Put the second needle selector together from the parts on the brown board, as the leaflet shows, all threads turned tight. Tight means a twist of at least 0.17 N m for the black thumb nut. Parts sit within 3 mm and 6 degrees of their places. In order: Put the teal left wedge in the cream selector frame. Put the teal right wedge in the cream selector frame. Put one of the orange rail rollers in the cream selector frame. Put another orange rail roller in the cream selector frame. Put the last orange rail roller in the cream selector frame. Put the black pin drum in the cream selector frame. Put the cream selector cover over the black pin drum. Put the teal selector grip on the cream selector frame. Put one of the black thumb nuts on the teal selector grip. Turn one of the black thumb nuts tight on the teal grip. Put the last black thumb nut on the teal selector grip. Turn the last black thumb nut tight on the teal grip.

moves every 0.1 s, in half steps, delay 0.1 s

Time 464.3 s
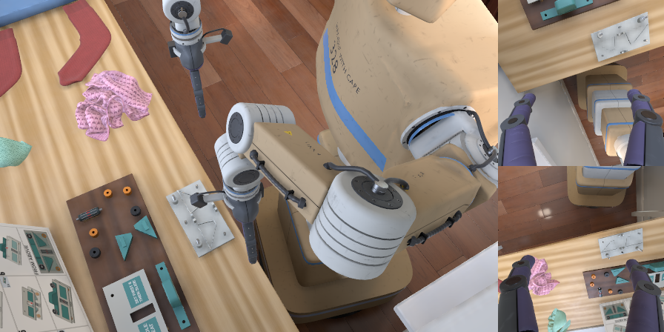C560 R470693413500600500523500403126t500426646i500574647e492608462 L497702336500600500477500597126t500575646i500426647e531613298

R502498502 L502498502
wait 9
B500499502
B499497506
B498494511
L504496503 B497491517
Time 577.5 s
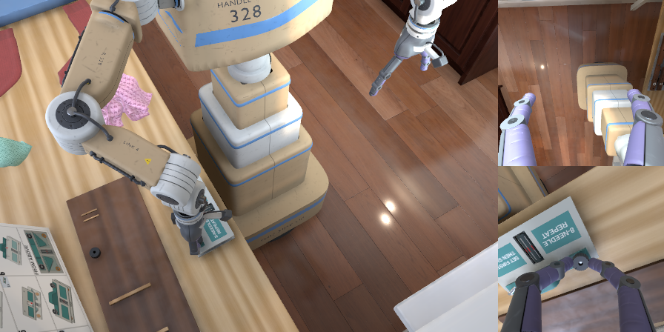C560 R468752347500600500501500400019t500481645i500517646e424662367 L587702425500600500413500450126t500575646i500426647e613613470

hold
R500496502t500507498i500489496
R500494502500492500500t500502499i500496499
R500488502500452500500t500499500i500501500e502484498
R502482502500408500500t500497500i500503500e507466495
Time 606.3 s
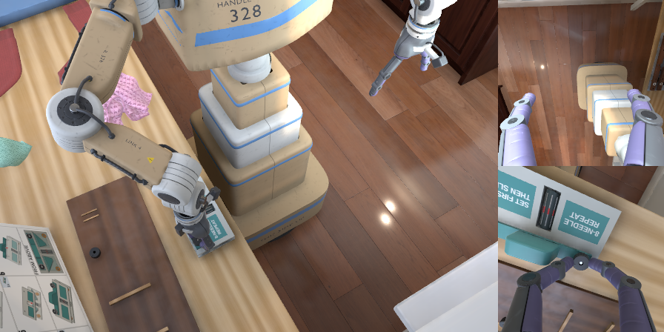C560 R468752346500600500559500419020t500482646i500518646e424660366 L586702425500600500413500450126t500575646i500426647e613613470

R502496502500606500500
R499496504500566500500
R499496504500522500500
hold
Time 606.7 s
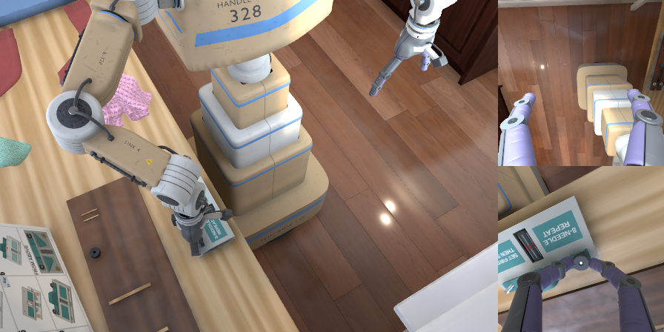C560 R468752347500600500502500400020t500482646i500518646e424661367 L586702425500600500413500450126t500575646i500426647e613613470

hold
R500494502t500507498i500490497
R500492502498492500500t500502499i500496499
R500484502498454500500t500499500i500501500
R502478502500412500500t500497500i500503500
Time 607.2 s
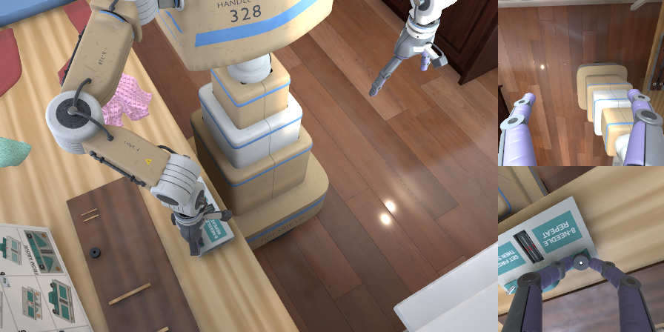C560 R468752347500600500509500400021t500481646i500518646e424661367 L586702425500600500413500450126t500575646i500426647e613613470

R502482502500392500500e509480495
R501492504500388500500t500497500e506480497
R499496504500386500500i500502500e511484495
R499498504500388500500
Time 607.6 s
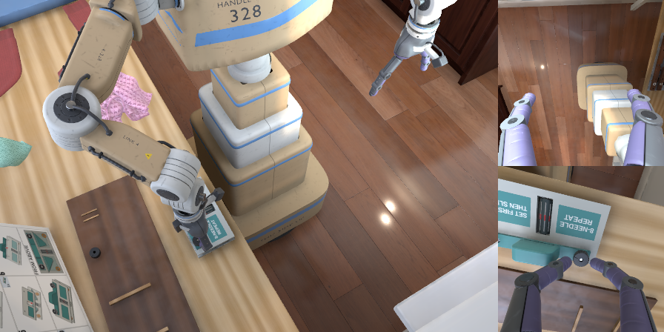C560 R468749347500600500571500430026t500478646i500521646e424657366 L587702425500600500413500450126t500575646i500426647e613613470

R502498502498388500500
R500498502498386500500
R500496502500388500500
R499496504500386500500e515484494
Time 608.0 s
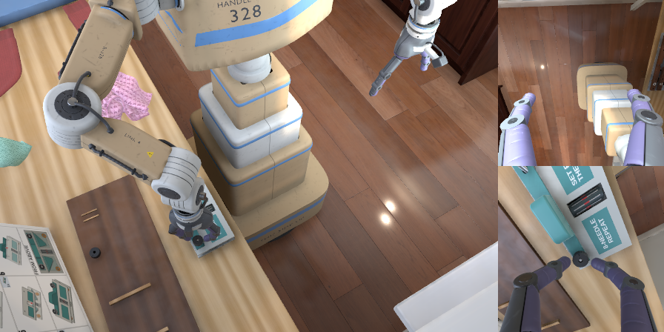C560 R468750347500600500599500517028t500477646i500522646e425655366 L587702425500600500413500450126t500575646i500426647e613613470

R501496504500388500500
R500498502498386500500
R500508502498388500500
R499516504500392500500
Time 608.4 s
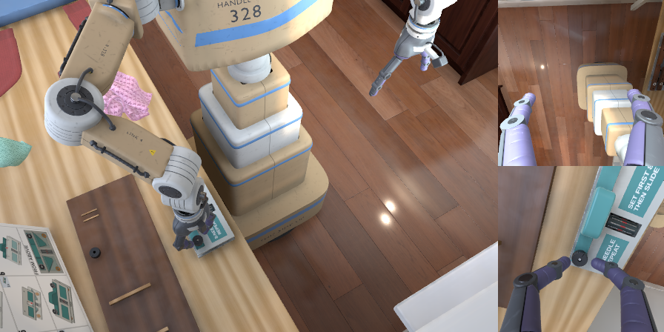C560 R468750347500600500561500579028t500477646i500522646e426652366 L587702425500600500413500450126t500575646i500426647e613613470

R500510502500436500500
R500502502498476500500
hold
hold
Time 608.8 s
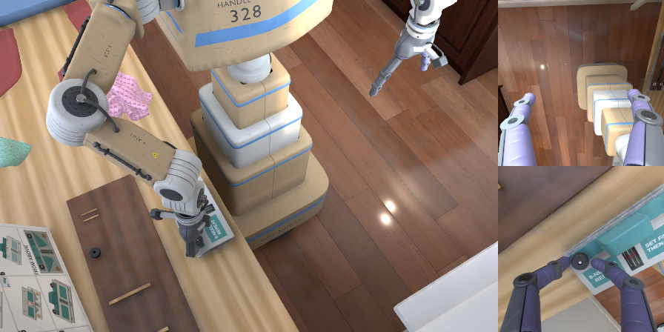C560 R468752347500600500514500599029t500477646i500522646e427652365 L587702425500600500413500450126t500575646i500426647e613613470

R500496500t500505500i500496500
hold
R500496500t500505500i500496500
R500496502500508500500t500500499i500496500
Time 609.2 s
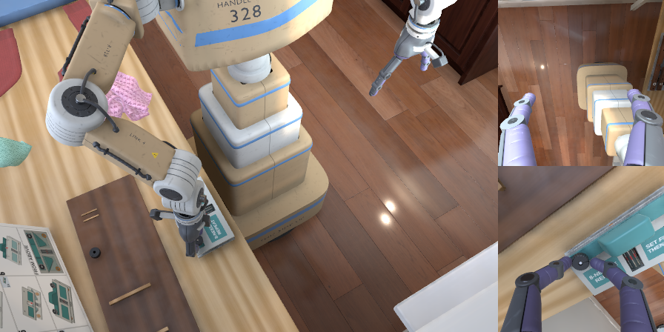C560 R468752346500600500514500599023t500480646i500520646e427652365 L587702425500600500413500450126t500575646i500426647e613613470

R500496502500546500500t500503499i500497499e508500497
R500496502500588500500t500507498i500491497
R500496502500608500500t500511497i500487495
R499496504500608500500t500510496i500486494
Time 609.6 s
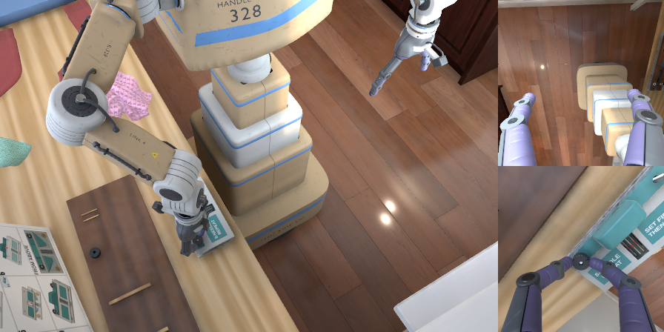C560 R468752346500600500556500583020t500482646i500519646e426654366 L587702425500600500413500450126t500575646i500426647e613613470

R502496502500608500500i500485495
R502496502500610500500t500510497
R500496502500610500500e502510500
R500496502500610500500
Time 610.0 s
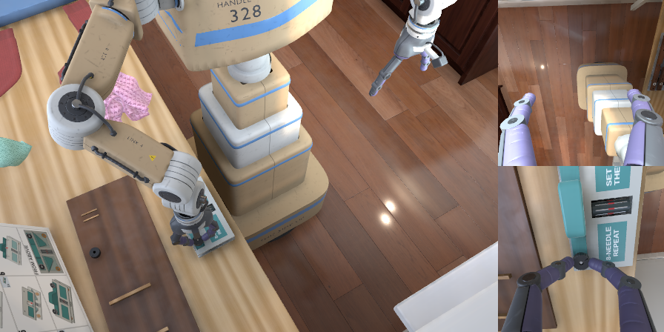C560 R468752346500600500597500525019t500482646i500518646e425656366 L586702425500600500413500450126t500575646i500426647e613613470

R500496502500610500500
R500496502500612500500
R500496502500610500500
R500496502500610500500e502508500
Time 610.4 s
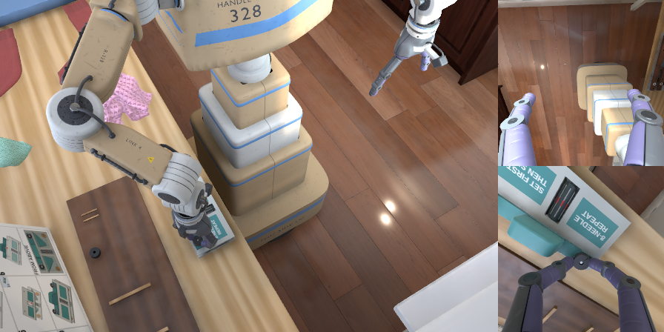C560 R468752346500600500584500445019t500482646i500518646e425659366 L587702425500600500413500450126t500575646i500426647e613613470

R500496502500612500500
R502496502500602500500
R502496502500564500500
R500496502500522500500
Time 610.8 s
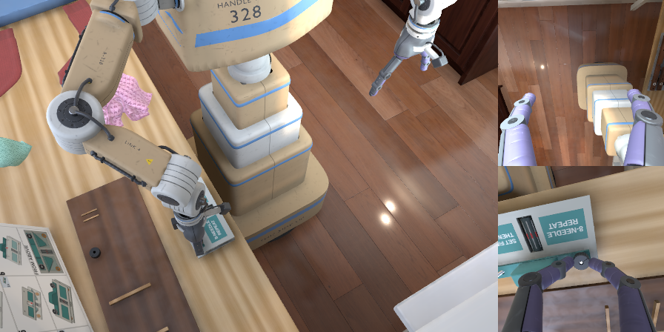C560 R468752346500600500513500401019t500482646i500518646e424662367 L586702425500600500413500450126t500575646i500426647e613613470

hold
hold
Rt500507497i500489496
R502494502498494500500t500503499i500496499
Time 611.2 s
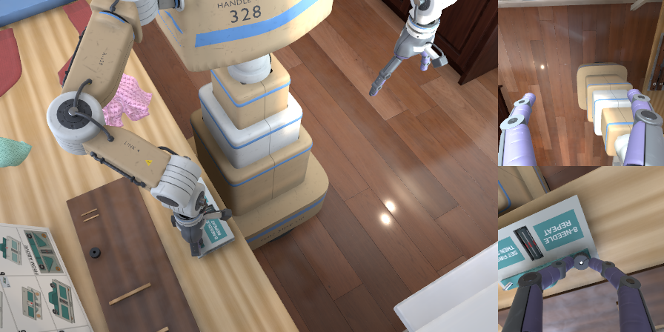C560 R468752346500600500509501400019t500482646i500518646e424662367 L587702425500600500413500450126t500575646i500426647e613613470

R502496502498464500500t500499500i500501500
R502498502500438500500t500497500i500503500
R502498502500454500500t500496500i500504500
R500498502500484500500
